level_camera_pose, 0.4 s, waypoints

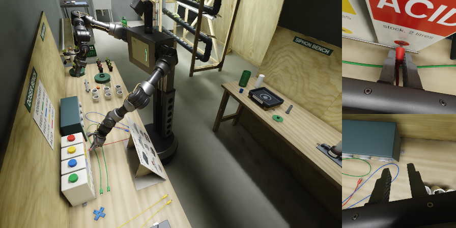R -677 713 1221, -36 88 -33, -67 0 74, 29. L -480 1013 762, -54 81 -24, -42 -1 91, 13. Base. Camera 1071, 4 66 75, 100 -6 0
R331678555464588467433500574029 L380753440446581476458499591013 B500500500

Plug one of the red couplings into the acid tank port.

L378753439446581475459501591000
